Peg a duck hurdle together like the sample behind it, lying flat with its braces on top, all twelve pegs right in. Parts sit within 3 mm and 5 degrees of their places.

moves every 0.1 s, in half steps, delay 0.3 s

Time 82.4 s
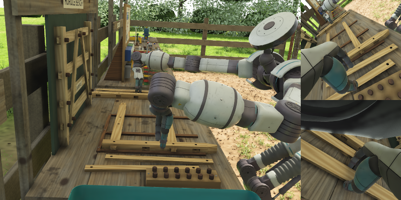C517 R488643779500600500502500400039t522526653i530585655m506586655e583588763 L521616498500600500501500400043t521473653i530410654m506411654e623585480

Rt502526494i500484496
Rt502525494m500491497
R500488500t501523495i500486497
R500460500t501522495m500492498
R501438489498504501500i500487497e514474525
R503434468498510501500t501520496e540484551
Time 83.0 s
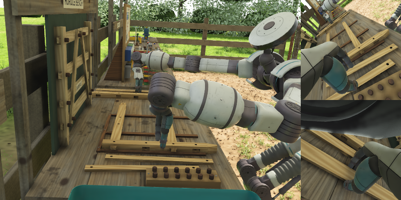C517 R488643779500600500502500400038t522527653i530585655m506586655e583588763 L521616498500600500501500400043t521473653i530410654m506411654e623585480

R508446450498514501500t501519496i499488497e554500563
R510470428500522500500m500492497e564518569
R508488408498528501500t501518496i500489497m500493497e567524564
R512502394498532501500e560526555
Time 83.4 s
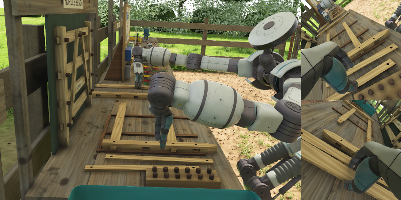C517 R488631773500600499496499400038t522527653i530585655m505586655e590585772 L521616498500600500501500400043t521473653i530410654m506411654e623585480

R515500387496534501500m501493498e555518546
R516498385496534501500t501520496i500488497e546510536
R514500385496534501500t502521496e535506527
R512500386496534501500m500492498e527504519
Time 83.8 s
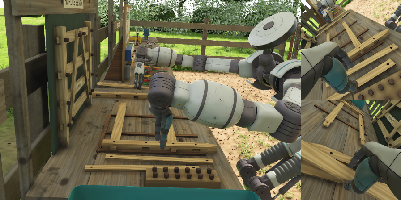C517 R490630752500600500474500403039t522526653i530585655m505586654e603589783 L520616498500600500501500400043t521473653i530410654m506411654e623585480

R512502386498534501500i499488497e519502513
R513500388498534501500t501520496e511500507
R514500385498534501500e502500501
R513498383499534502500e492496494
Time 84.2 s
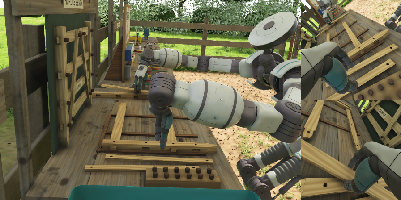C517 R493630728500600500451500413038t522526653i530585655m506586655e608589787 L521616498500600500501500400043t521473653i530410654m506411654e623585480

R512498384499534502500t501519496i500489497m500493498e484496488
R512498386499534502500e473494481
R512500386498534501500e465496473
R512502386498534501500e456498463
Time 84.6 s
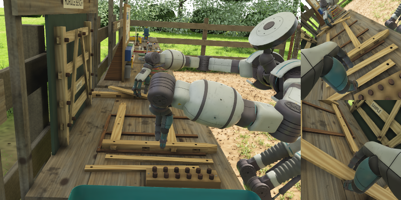C517 R495630704499600500431500428038t522526653i530585655m506585655e606589786 L521615498500600500501500400043t521473653i530410654m506411654e623585480

R511498388501534502500e452498458
R513498388501534502500e445502448
R512500386500534500500e441502440
R512502386500534500500e435500429
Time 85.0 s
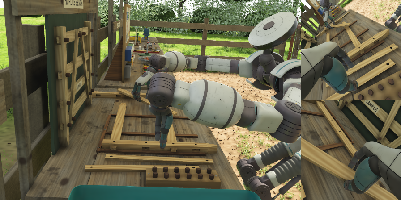C517 R497631683499600500416499445038t522526653i530585654m505586655e600588781 L521616498500600500501500400043t521473653i530410654m506411654e623585480

R511500388501534502500e436500423
R511498388501534502500e435500413
R513500388500534500500e434502403
R512508394500532500500e439504401
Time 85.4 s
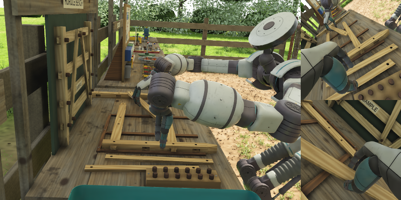C517 R500631656499600500404499471039t522526653i530585654m505586655e584588764 L520616498501600500501500400043t521473653i530410654m506411654e623585480

R510520407500528500500e449508407
R505532440500518500500
R503542476
R501532498
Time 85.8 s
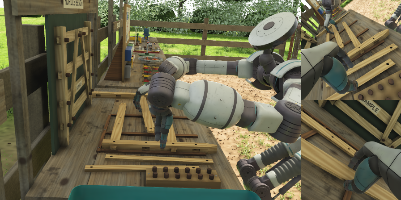C517 R502633634499600500400499494039t522526653i530585654m505586655e571589744 L521616498500600500501500400043t521473653i530410654m506411654e623585480

R501512502500500500500
hold
hold
R502502491503498503500
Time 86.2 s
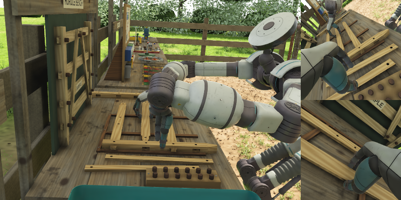C517 R502639631499600500400499498039t522526653i530585654m505586655e570593741 L520615498500600500501500400043t521473653i530410654m506411654e623585480

R501506483
R502504479502500501500
R501502481
R502500479
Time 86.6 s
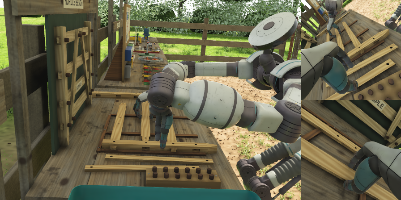C517 R502640629498600501400498497039t522526653i530585654m505586655e569593739 L521616498500600500501500400043t521473653i530410654m506411654e623585480

R501500481
R501500489
hold
hold
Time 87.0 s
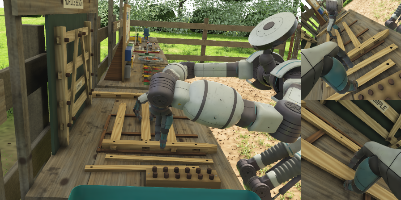C517 R503640625498600502400498497039t521526653i530585654m505586655e568594735 L521616498500600500501500400043t521473653i530410654m506411654e623585480

R502500485e494492487
R501500468
R500498458
R499500461
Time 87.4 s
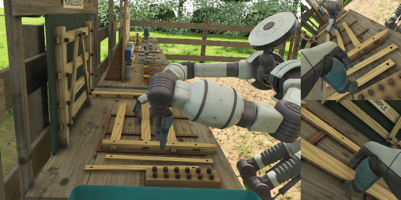C517 R503640624498600502400498497038t521526653i530585654m505586655e567593734 L521615498500600500501500400043t521473653i530410654m506411654e623585480

R501498468
R501498477
R502498487
R501498496
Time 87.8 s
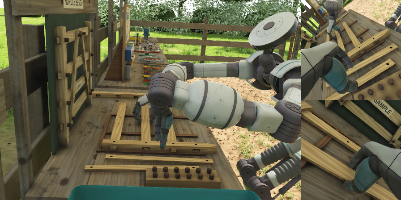C517 R503640616498600502400498497038t521526653i530585654m505586655e565593727 L521616498500600500501500400043t521473653i530410654m506411654e623585480

R499498496501498502500
hold
R501498498
R502498499
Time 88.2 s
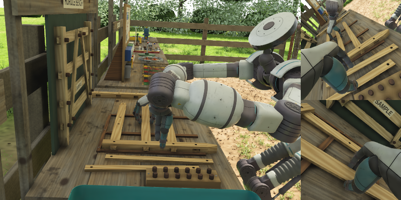C517 R503640614497600502400498497038t521526653i530585654m505586655e564594725 L520616498500600500501500400043t521473653i530410654m506411654e623585480

R500500500t501514497i500491498m501494498
Rt500505499i500497499m500498499
Rt500499500i500501500m500501500
hold
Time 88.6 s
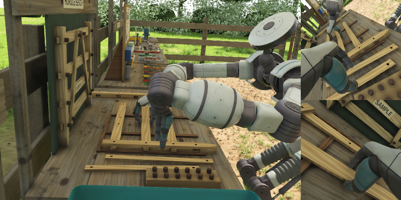C517 R503640614497600502400497497039t521526653i530585654m505586655e564594725 L521616498500600500501500400043t521473653i530410654m506411654e623585480

Ri500501500m500501500
Rt500499500i500501500m500501500
Rt500497500i500503500m500503500
Rt501494500i500507500m500508500
Rt501494500i500508500m500509500
Rt501497500
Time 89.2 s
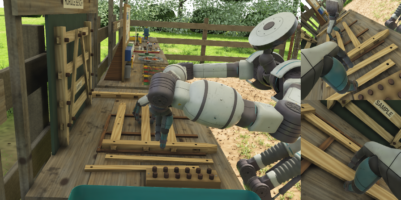C517 R503640614497600502400497497043t520524653i530588655m505588655e564594725 L521616498500600500501500400043t521473653i530410654m506411654e623585480

Rm501502499
Rt500501500
hold
hold
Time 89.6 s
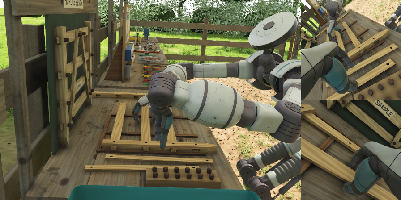C517 R503640614497600502400497497057t521519653i530596655m506596655e564594725 L521616498500600500501500400043t521473653i530410654m506411654e623585480

Re500492500
Re497466503
Re495442504
Re496434501
Re498432499
Re497432497
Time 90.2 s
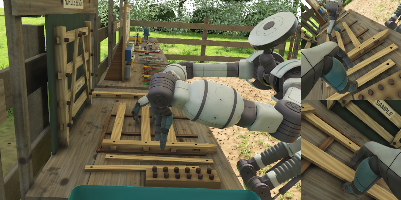C517 R503640614497600502400497497056t521519653i530596655m506596654e564587726 L521616498500600500501500400043t521473653i530410654m506411654e623585480

Re498432494
Re502428491
Re503430489
Re504432484
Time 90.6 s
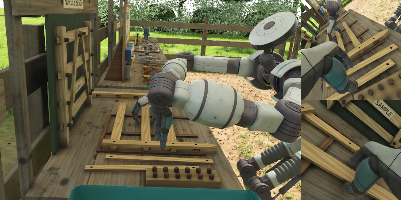C517 R503640614497600502400497497056t521519653i530596655m506596654e563573725 L521616498500600500501500400043t521473653i530410654m506411654e623585480

Re504436484
R498496501e505454488 Le504498499
Re502486499
R498494501 Le500492500
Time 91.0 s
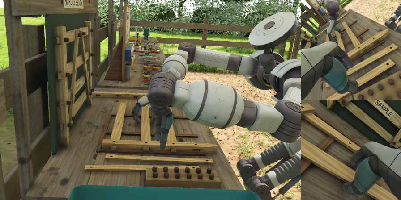C517 R503640614497600502400497496056t521519653i530596655m506596654e564558722 L521615498500600500501500400043t521473653i530410654m506411654e623585480

hold
hold
hold
R498470501
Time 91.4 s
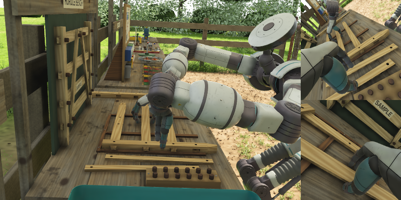C517 R503640614497600502400497496056t521519653i530596655m506596654e564555721 L521615498501600500501500400043t521473653i530410654m506411654e623584480

R498442509499498498500t500501500i500499500m500499500
R497440540499488498500
R496458578500478500500e535482590
R493480604499470498500t500501500e546492614
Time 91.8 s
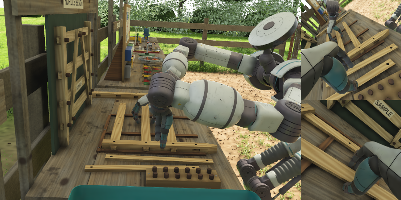C517 R503636614497600502400497496056t521519653i530596655m506596654e565553723 L520616498501600500501500400043t521473653i530410654m506411654e623584480

R491494611499466498500e551506616
R492502613499466498500e557514616
R492502613498466499500e561516609
R492500613498466499500e564520602
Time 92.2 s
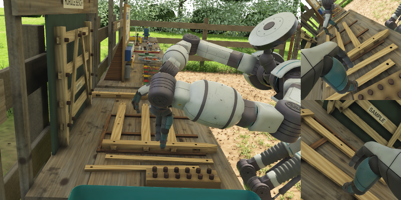C517 R502628631497600502402498479055t522520653i530595655m506595654e574551744 L521615498500600500501500400043t521473653i530410654m506411654e623584480

R492498613499466498500e562518588
R492500613499466498500e558522577
R492502613499466498500e556528569
R492502613499466498500e557530565
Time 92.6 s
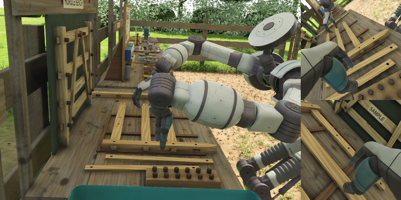C517 R500629655497600501411498455054t522521653i530595655m506595654e587555765 L521615498500600500501500400043t521473653i530410654m506411654e623584480

R492500613499466498500e549532552
R491500611499464498500e542534544
R491500611499464498500e536532535
R491500611501466498500
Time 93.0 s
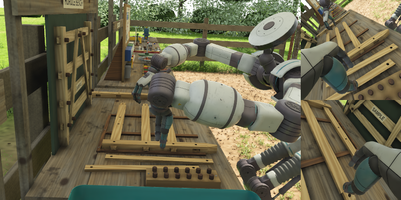C517 R499629679498600500425499434054t522521653i530595655m506595654e599561779 L521616498500600500501500400043t521473653i530410654m506411654e623584480

R491502611501466498500
R491500611501464498500e514524513
R492500613501464498500e508516506
R492498613501466498500e496514499
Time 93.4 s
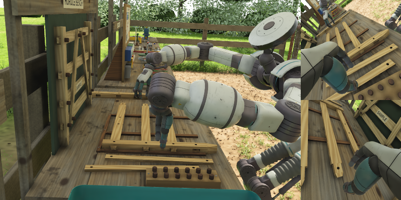C517 R497629703498600500444499417054t522521653i530595655m506595654e606568786 L521616498500600500501500400043t521473653i530410654m506411654e623584480

R491504611501466498500e492512494
R489502610501466498500
R489498610502464499500
R494504612503464497500
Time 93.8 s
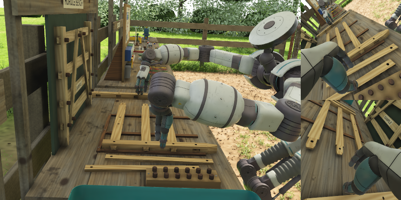C517 R496629728499600499467499406054t522521653i530595655m506595654e607572787 L521616498500600500501500400043t521473653i530410654m506411654e623585480

R492504607503468497500e457504467
R492520578503476497500e466504468
R495532545504484499500e472510477
R499526519e484502488
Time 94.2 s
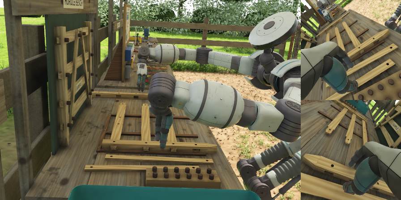C517 R494629752499600498492498400054t522521653i530595655m506595654e601575782 L521615498500600500501500400043t521473653i530410654m506411654e623584480

Re494496495
hold
hold
hold
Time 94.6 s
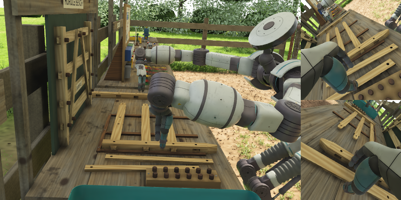C517 R493634761500600499502499400054t522521653i530595655m506595654e598575780 L520616498500600500501500400043t521473653i530410654m506411654e623584480

hold
R496516501502500499500
R496530499
R497530490
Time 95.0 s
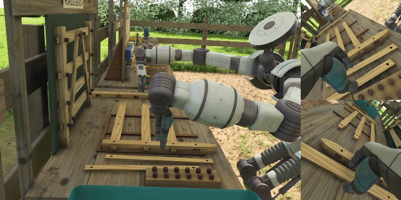C517 R493634761500600500502500400054t522521653i530595655m506595654e598575780 L521616498500600500501500400043t521473653i530410654m506411654e623584480

R499516484
R500506477501500502500
R500504473
R500504471m500503501
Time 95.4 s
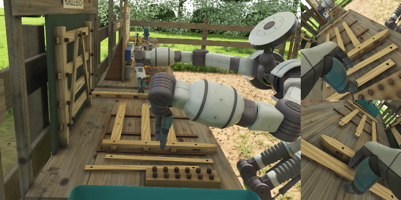C517 R493638759501600500502500400053t522521653i530595655m506593654e597577779 L520616498500600500501500400043t521473653i530410654m506411654e623584480

R499504475m500504501
R500504494m499504501
R500506513m499504501
R499512517
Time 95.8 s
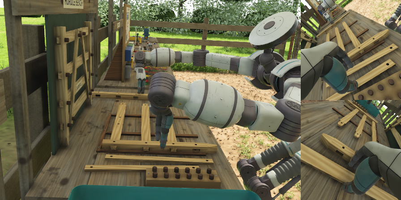C517 R493639754500600500502500400053t522521653i530595655m506593654e598578780 L521616498500600500501500400043t521473653i530410654m506411654e623584480

R499518511m500499500
R499522504498498501500
R501520502
R501514502498500499500
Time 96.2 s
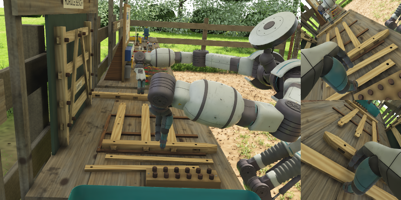C517 R493641756500600500502500400055t522521653i530595655m505597655e597579779 L521616498500600500501500400043t521473653i530410654m506411654e623584480

hold
hold
hold
Rt500503500i500496500m500496500
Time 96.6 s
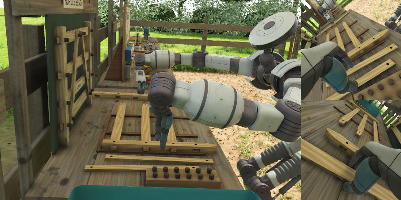C517 R493643756500600499503499400054t521521653i530595655m505596655e597581779 L521615498500600500501500400043t521473653i530410654m506411654e623584480

Rt500507500i500493500m500492500
Rt500510500i500490500m500490500
Rt500511500i500495500m500494500
Rt500505500i500501500m500500499
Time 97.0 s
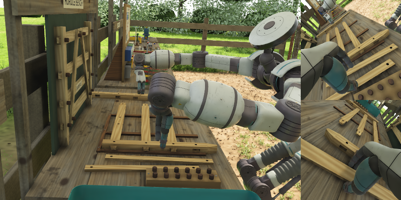C517 R493643757500600500503500400050t521522653i530592655m505592655e597580779 L521616498500600500501500400043t521473653i530410654m506411654e623584480

Rt501502499i500499499m500499499
R499508498498500501500t501513497i500491498m501494498
Rt502525494i500482496m501490498
Rt503536490i500478494m501488497
hold
